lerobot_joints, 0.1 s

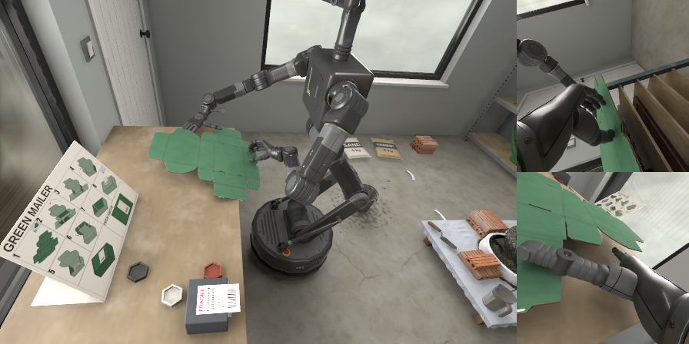R joints 50 33 -63 47 128 -45 -88, 586 -200 771, 18 31 -94, 47 81 35, 96, tips 122 1 32, 27 146 94, 4 153 102, -18 144 98, -38 124 84. L joints 35 32 -104 115 -50 -50 20, 303 -30 796, 90 -9 -43, 8 100 -5, 52, tips 14 -14 125, 21 -80 126, 4 -81 125, -12 -81 122, -27 -83 109. Torso joints 332. Base. Camera 448 1030 1624, -13 -74 -66, -99 10 9
{"right_j1.pos": 50.1, "right_j2.pos": 32.8, "right_j3.pos": -63.0, "right_j4.pos": 46.7, "right_j5.pos": 128.1, "right_j6.pos": -44.9, "right_j7.pos": -88.2, "right_grip.pos": 100, "right_thumb_x.pos": 122.0, "right_thumb_y.pos": 0.9, "right_thumb_z.pos": 31.8, "right_index_x.pos": 27.3, "right_index_y.pos": 146.2, "right_index_z.pos": 93.8, "right_middle_x.pos": 4.5, "right_middle_y.pos": 153.2, "right_middle_z.pos": 102.0, "right_ring_x.pos": -17.9, "right_ring_y.pos": 144.3, "right_ring_z.pos": 97.8, "right_little_x.pos": -38.4, "right_little_y.pos": 124.0, "right_little_z.pos": 84.4, "left_j1.pos": 34.7, "left_j2.pos": 32.5, "left_j3.pos": -104.2, "left_j4.pos": 115.3, "left_j5.pos": -50.3, "left_j6.pos": -50.5, "left_j7.pos": 19.8, "left_grip.pos": 54, "left_thumb_x.pos": 14.0, "left_thumb_y.pos": -13.5, "left_thumb_z.pos": 124.5, "left_index_x.pos": 20.6, "left_index_y.pos": -80.1, "left_index_z.pos": 125.7, "left_middle_x.pos": 3.9, "left_middle_y.pos": -80.7, "left_middle_z.pos": 125.1, "left_ring_x.pos": -12.4, "left_ring_y.pos": -81.3, "left_ring_z.pos": 121.7, "left_little_x.pos": -27.4, "left_little_y.pos": -82.8, "left_little_z.pos": 109.4, "t1.pos": 332.3, "forward.pos": 0.0, "left.pos": 0.0, "turn_left.pos": 0.0}

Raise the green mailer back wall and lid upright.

{"right_j1.pos": 50.5, "right_j2.pos": 31.8, "right_j3.pos": -62.9, "right_j4.pos": 45.7, "right_j5.pos": 127.9, "right_j6.pos": -45.5, "right_j7.pos": -88.4, "right_grip.pos": 100, "right_thumb_x.pos": 122.0, "right_thumb_y.pos": 0.6, "right_thumb_z.pos": 31.7, "right_index_x.pos": 27.1, "right_index_y.pos": 145.4, "right_index_z.pos": 93.9, "right_middle_x.pos": 4.5, "right_middle_y.pos": 153.6, "right_middle_z.pos": 102.2, "right_ring_x.pos": -17.4, "right_ring_y.pos": 143.7, "right_ring_z.pos": 98.4, "right_little_x.pos": -38.4, "right_little_y.pos": 124.0, "right_little_z.pos": 83.4, "left_j1.pos": 38.4, "left_j2.pos": 33.4, "left_j3.pos": -102.7, "left_j4.pos": 119.2, "left_j5.pos": -43.9, "left_j6.pos": -50.6, "left_j7.pos": 16.1, "left_grip.pos": 54, "left_thumb_x.pos": 15.9, "left_thumb_y.pos": -13.4, "left_thumb_z.pos": 123.5, "left_index_x.pos": 20.7, "left_index_y.pos": -80.1, "left_index_z.pos": 125.7, "left_middle_x.pos": 3.9, "left_middle_y.pos": -80.6, "left_middle_z.pos": 125.0, "left_ring_x.pos": -12.4, "left_ring_y.pos": -81.1, "left_ring_z.pos": 121.6, "left_little_x.pos": -27.3, "left_little_y.pos": -83.5, "left_little_z.pos": 109.1, "t1.pos": 332.3, "forward.pos": 0.0, "left.pos": 0.2, "turn_left.pos": 0.0}
